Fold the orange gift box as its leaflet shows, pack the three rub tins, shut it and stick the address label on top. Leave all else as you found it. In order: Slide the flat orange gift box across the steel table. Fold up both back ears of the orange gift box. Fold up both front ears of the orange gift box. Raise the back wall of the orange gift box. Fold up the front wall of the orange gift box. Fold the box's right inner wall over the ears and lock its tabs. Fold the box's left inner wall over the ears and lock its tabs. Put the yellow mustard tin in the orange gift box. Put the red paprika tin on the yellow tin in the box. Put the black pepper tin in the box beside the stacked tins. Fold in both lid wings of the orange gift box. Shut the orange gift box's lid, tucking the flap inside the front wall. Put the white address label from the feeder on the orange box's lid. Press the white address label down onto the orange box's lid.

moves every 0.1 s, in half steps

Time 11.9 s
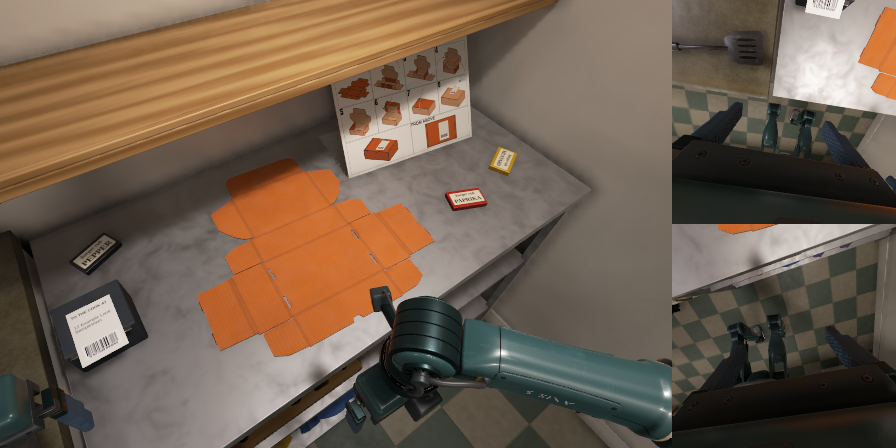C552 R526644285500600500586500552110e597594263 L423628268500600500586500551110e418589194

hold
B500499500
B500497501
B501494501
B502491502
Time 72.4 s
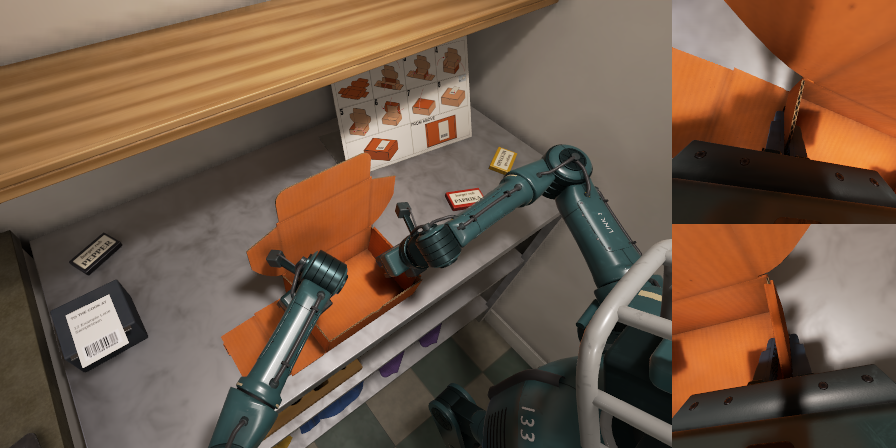C552 R535686370471586542582500557017e614632387 L489689343477595522571500571003e474644262

R504494505505498503500
R503492507505498503497
R501494506
R501498503502500501497
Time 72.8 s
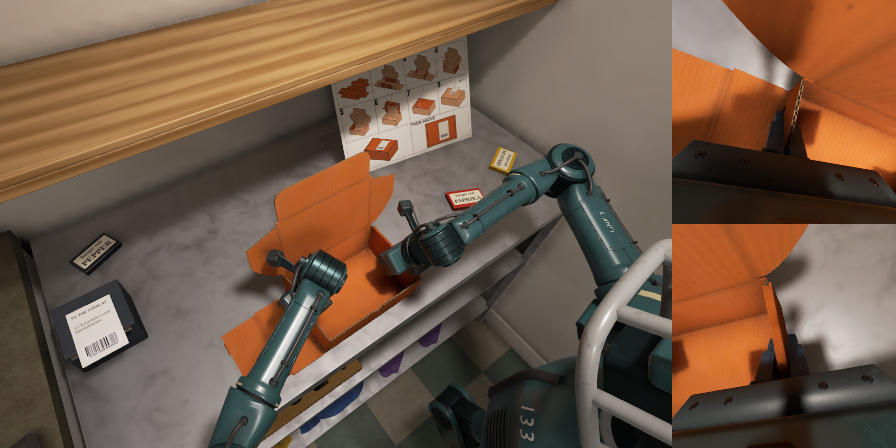C552 R535685371470585543582500557012e615631387 L489689344478595523571500571003e474644262

R502502501 L498510499498500499500
R502506501500500500497e501494498
R502514501
R500520500
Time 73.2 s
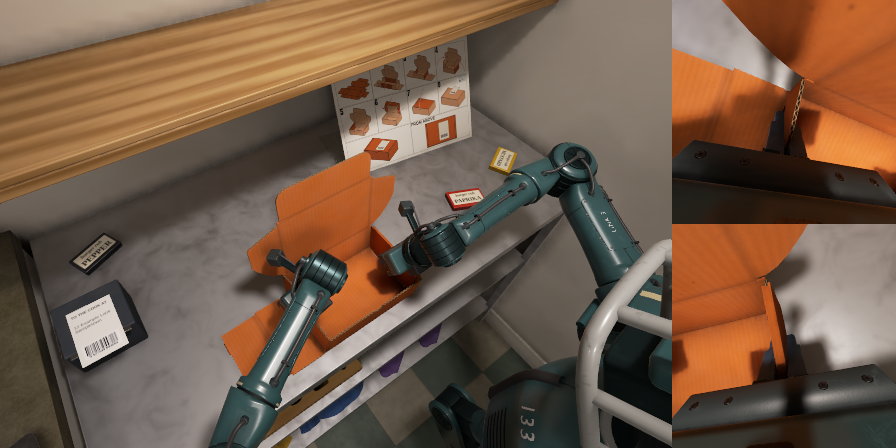C552 R536685371469585543582501557010e616631387 L489689344477595522571500570003e474644262

R500526500501500498500
R499502502500500500500 L499502502500500500500
hold
R499500502500500500503
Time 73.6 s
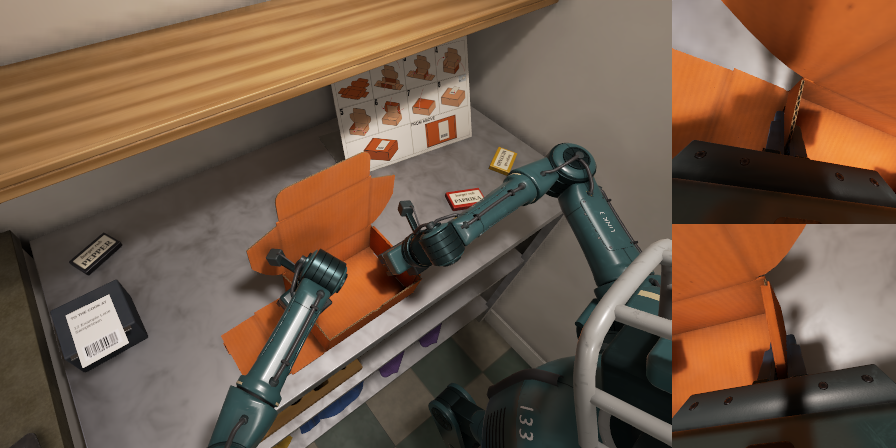C552 R536685371469585542582501557009e616631387 L489689344477595522571501570003e474644262

hold
hold
R500508500504502501500
R501514498
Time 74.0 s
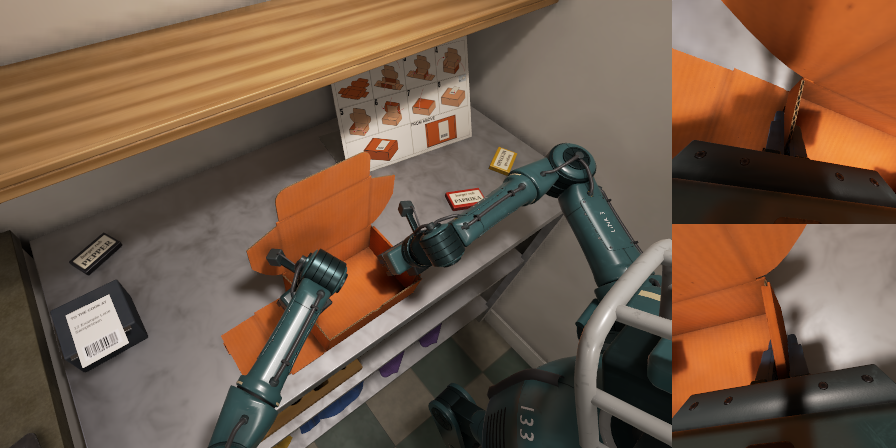C552 R535685371469585543582501557013e616631387 L489689344477595522571501570003e474644262

R501520498503500499500
R501522498
R501522498
R501520498503500499497
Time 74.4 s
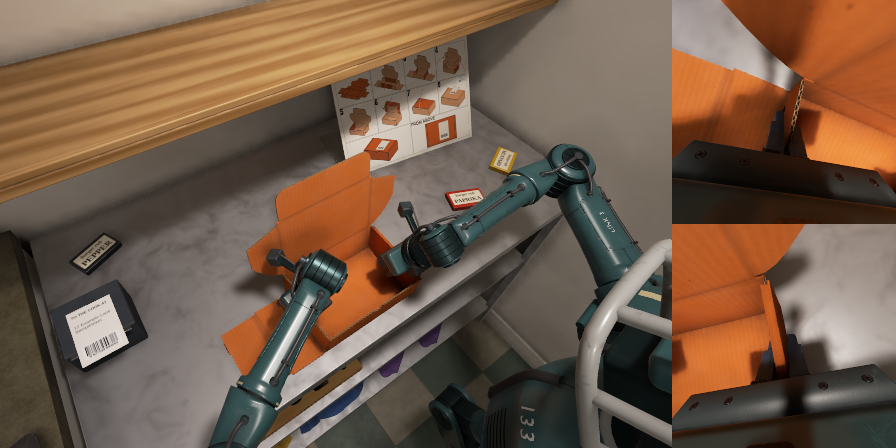C552 R535686371469585543582501557013e616632387 L489689344477595522571501570003e474644262

hold
R500518500504500501497
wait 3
R501520498
R501524498
R501530498
R500532500
R500534500
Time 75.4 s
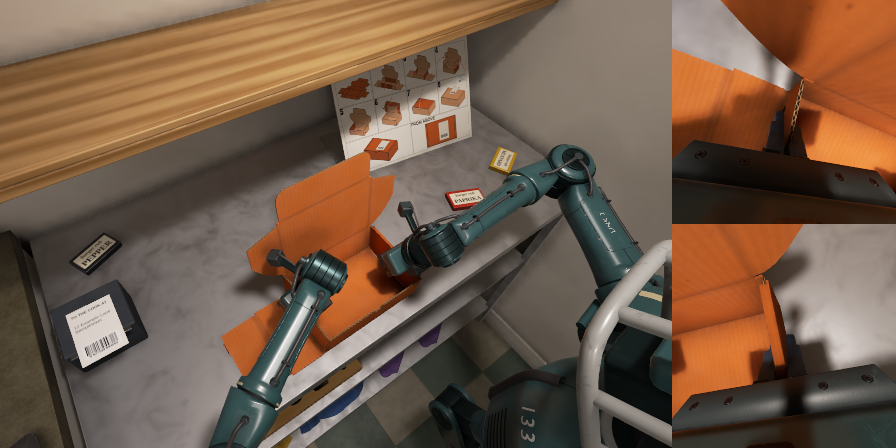C552 R536686371469585542582501557009e616632387 L489689344477595522571501570003e474644262

hold
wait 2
R500534500504500501503
R502534501
hold
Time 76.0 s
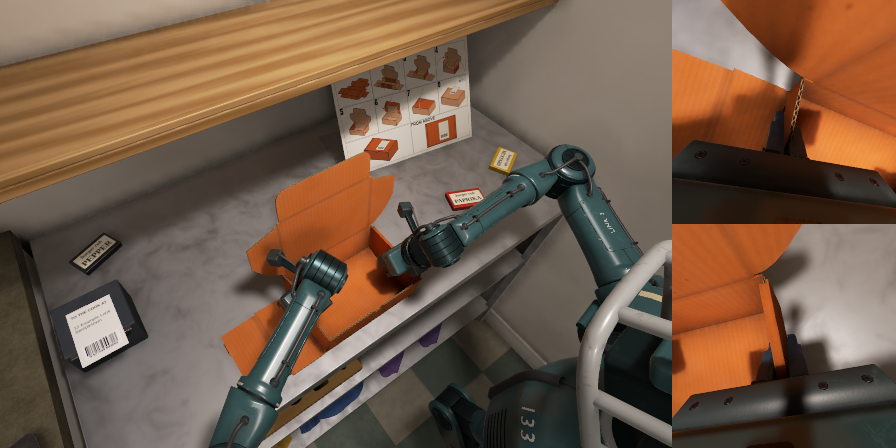C552 R535686371469586542582501557012e616632387 L489689344477595522571501570003e474644262

hold
R502530501
hold
hold
R503532502508500498500
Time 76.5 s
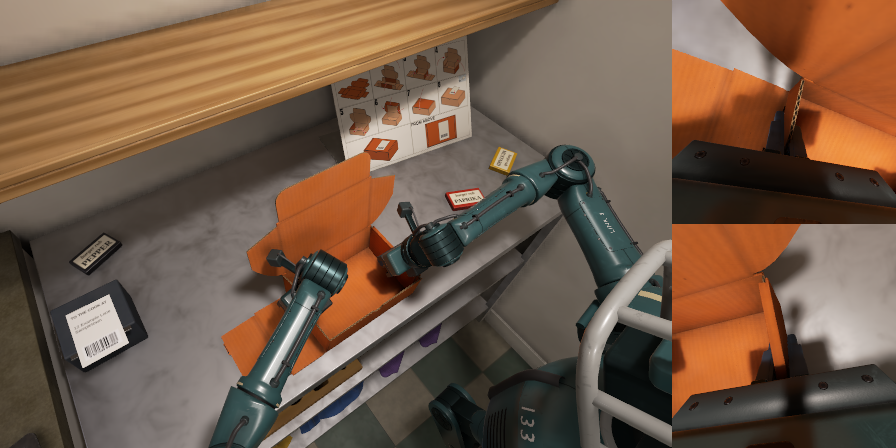C552 R535687371469586541582502557012e616632387 L489689344477595522571501570003e474644262

hold
R503534502510500500500
R502534504511500498500
hold
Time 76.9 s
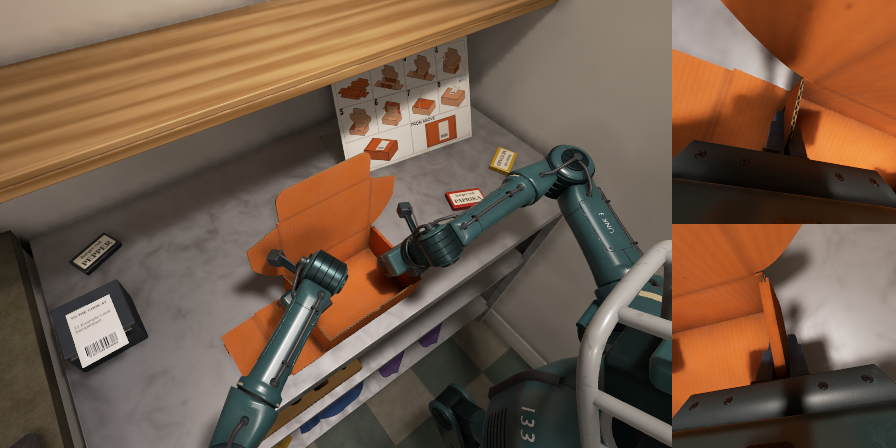C552 R536687371470586542582500558013e615632387 L489689344477595522571501570003e474644262

R505534503
R505534503511502498500
hold
R505534503511502498500
hold
R505534503512502496500
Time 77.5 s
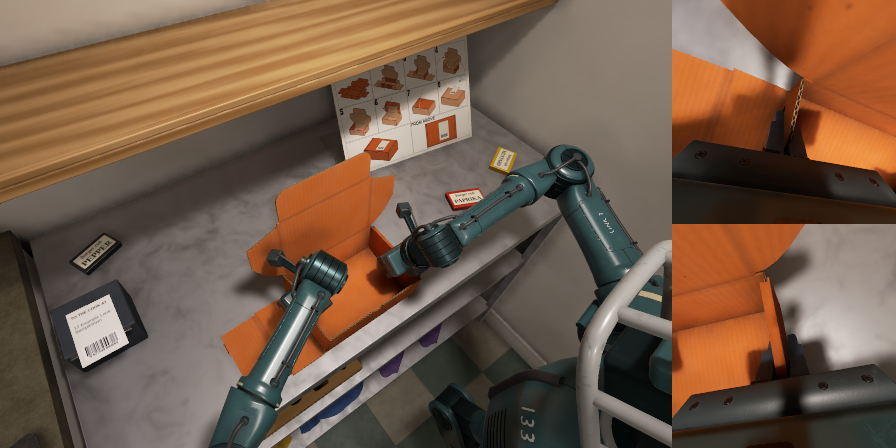C552 R536687371471586542581499558013e615632387 L489689344477595522571501570003e474644262

hold
hold
R505528503 L499500502500500500510
R504522505508504498500 L502498501503498502509
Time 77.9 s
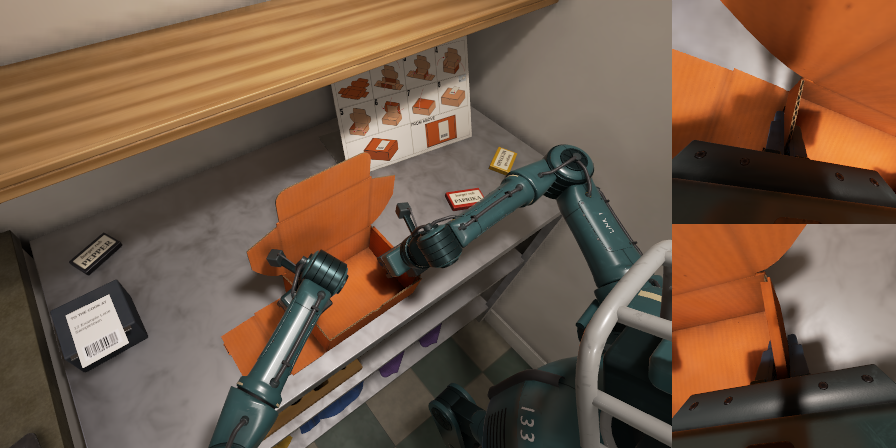C552 R536687371471586542581498558014e615632387 L489688344476595523571501571007e474644262

R502514504507504500500 L504494501509494508500
R501502503508504503500 L507490500516490516500
R501496503507502505500e498488496 L510488500520486521500
R499492502507502505500e501486498 L509488497521486522500
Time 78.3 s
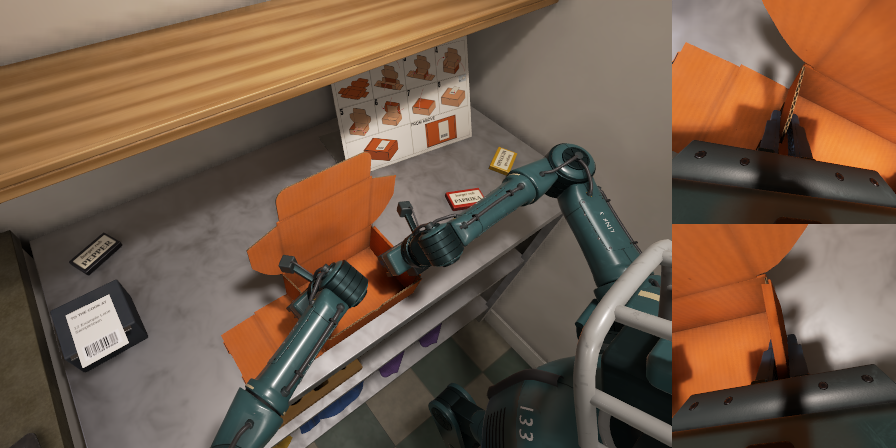C552 R536686371470586542582500558012e616631387 L491686343463588531565500576012e474644261

R499492502505502503500 L508494498516490516500
L504504498509494511500
L499512502
L497512505
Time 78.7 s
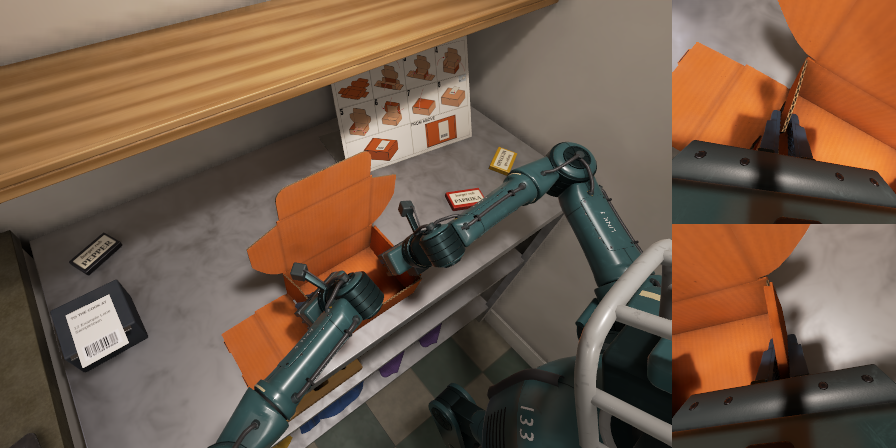C552 R536685371470585544582500557013e616630387 L491686343456583535562500579012e474644262

L495514507
L494514508
L494514505
L496512502503498499497
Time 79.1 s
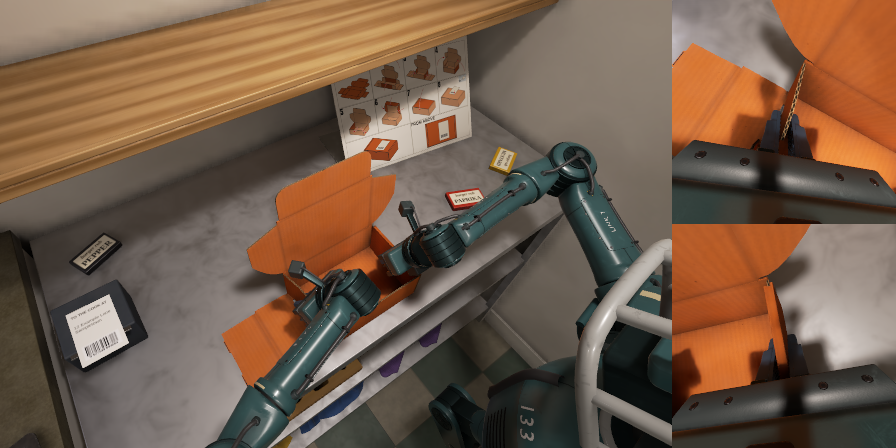C552 R536685371469584544582500557012e615630387 L490687344456583534562500579012e474644262

hold
L500510500501500498497
L501512498499500497500
L501514498498500496497
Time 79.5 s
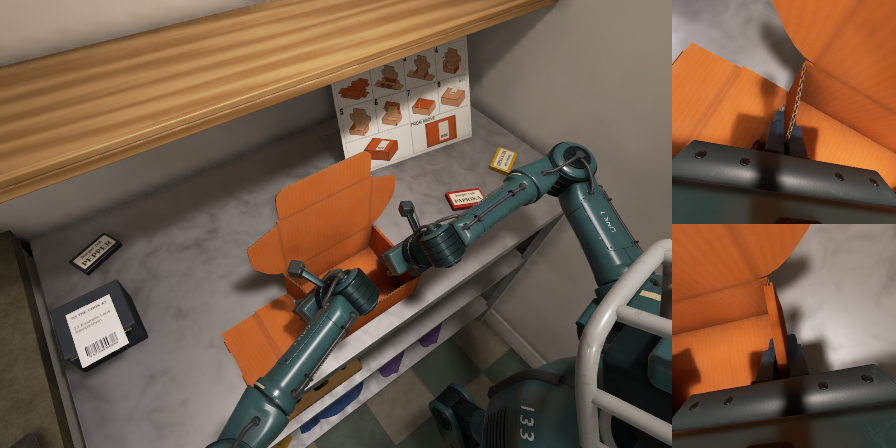C552 R536685371469584544582500557012e615630387 L490687345456583534562500579003e474644262

L502518497497500493500
R500502500500500500497 L503522495494498491500
R500504500500500500497 L505524493495498489505
R498506499500500500497
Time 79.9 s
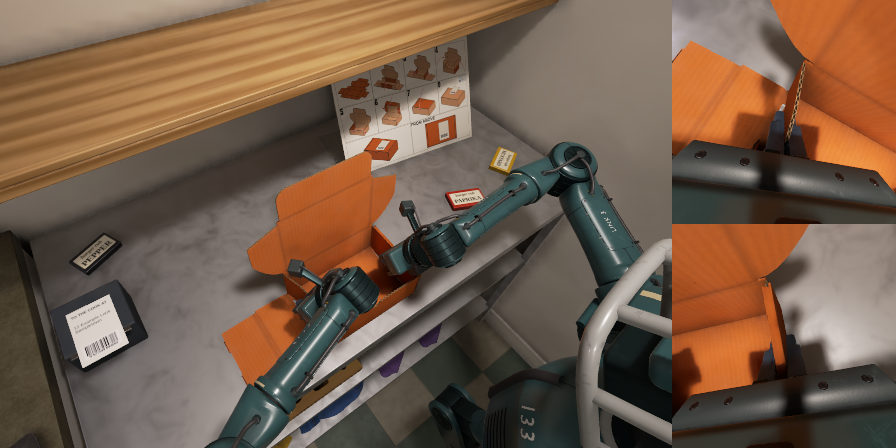C552 R536685371470584544582500557009e616630387 L490688345457584533561501579003e474644263

R496512499500498500497 L503524495494500491505
R496520499
R496526499
R496534499
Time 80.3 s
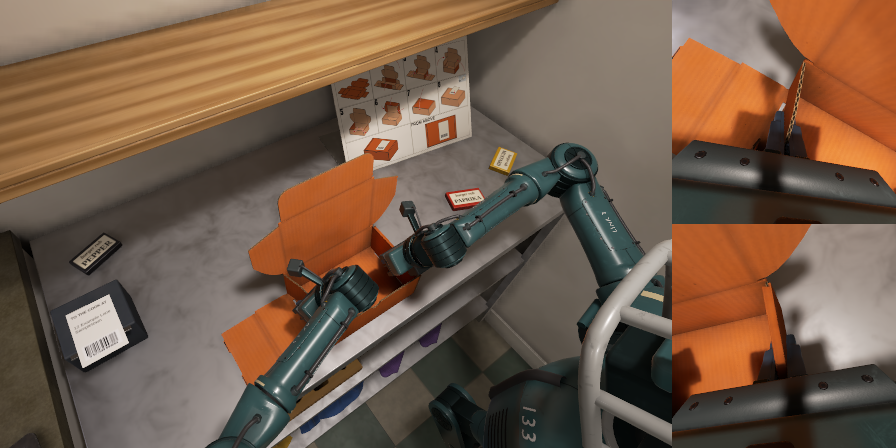C552 R536685371469584544582501557009e616631387 L491688344458585531562501579003e474645263

R496538499 L502520497499500494500
hold
hold
hold
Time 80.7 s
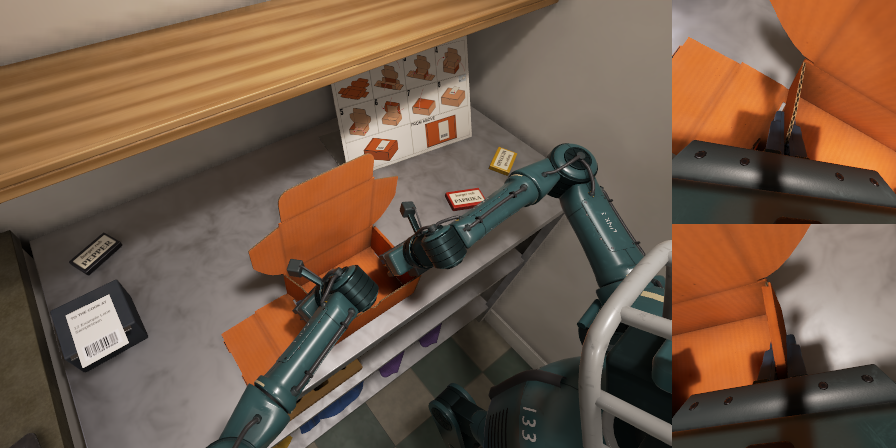C552 R536685371469584544582501557009e616631387 L491688344458585531561501579003e474645263

hold
hold
R498538499499500497500
R500538500499502497500
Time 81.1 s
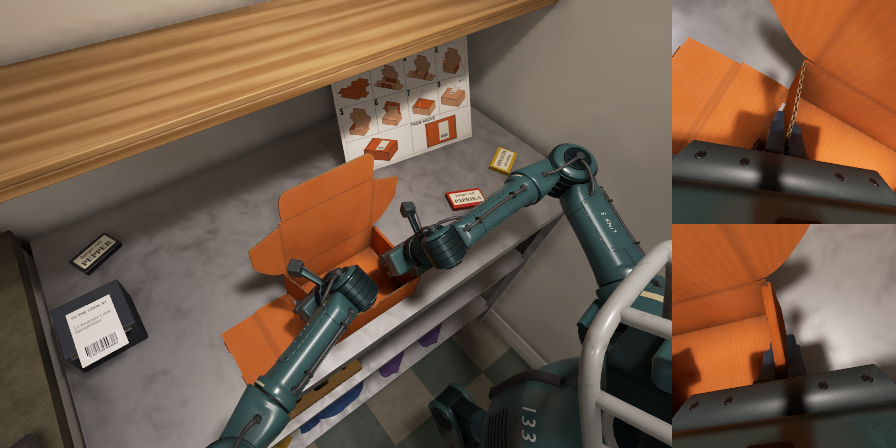C552 R536685371469584545582501557009e616631387 L491688344458585531561501579003e474645263

hold
R500536500
hold
hold
hold
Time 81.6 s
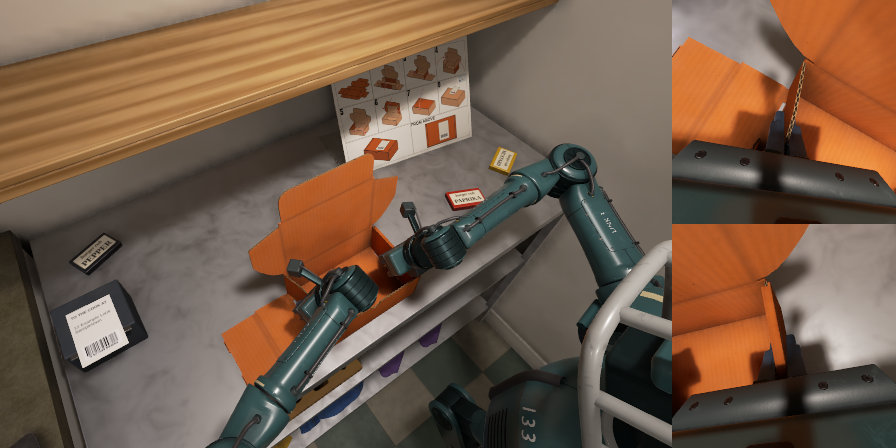C552 R536685371469584545583501556009e616631387 L491688344459585531561501579003e474645263

R502532501499500497503
R503528502
hold
R502518504
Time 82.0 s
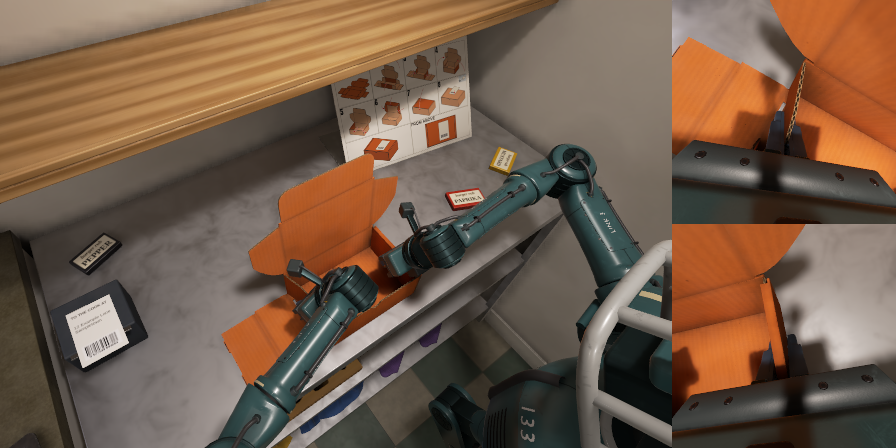C552 R536686371470585543582501557012e616632387 L491688344459585531561501579003e474645263

R501520503
R501522503
R501524503
R501528503
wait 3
L499518497497502491490
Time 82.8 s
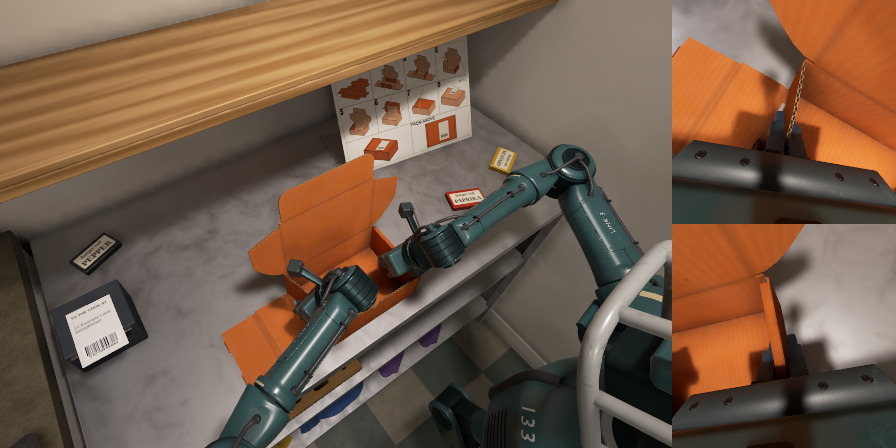C552 R536687371470586542582501557012e616632387 L491688344459586531562501579003e474645263

R502524504506502502488 L499516497491506484510
R501522503 L498512499483510479507
R501520503 L498504503478514472510
L498484503478518472500e502486504
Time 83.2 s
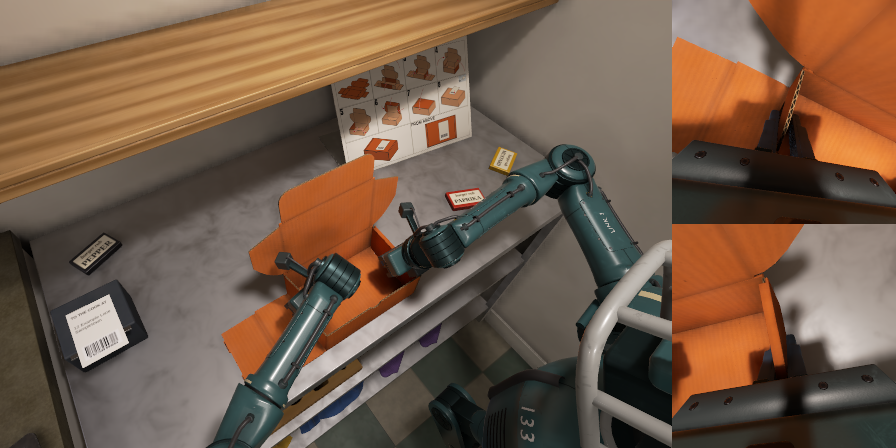C552 R536687371470586543583501556009e616632387 L490688344474594523568501573016e474645263

R499518502 L494458501481518475505e504472505
L496426495485516483500
L495414487489512488503
L483424471493506493500
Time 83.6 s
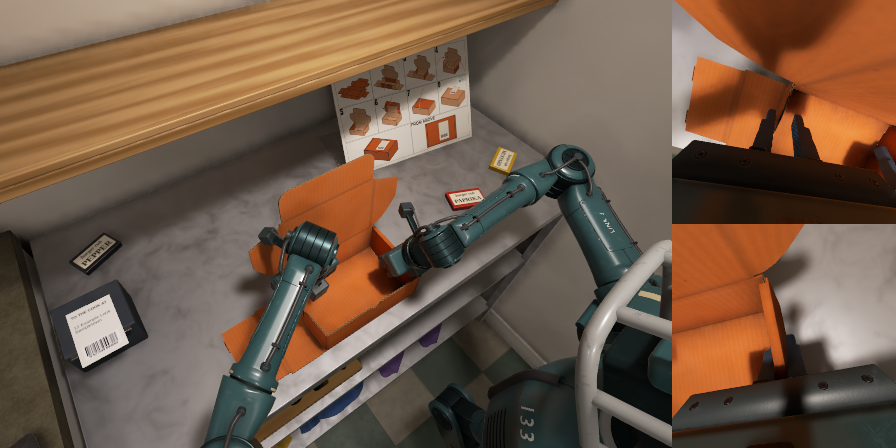C552 R536687371470586543583501556009e616632387 L490675342486598516575499566023e475638264

L467446453496504492511
L453480438494506488500
L441510430491510484514
L436536431490510483500
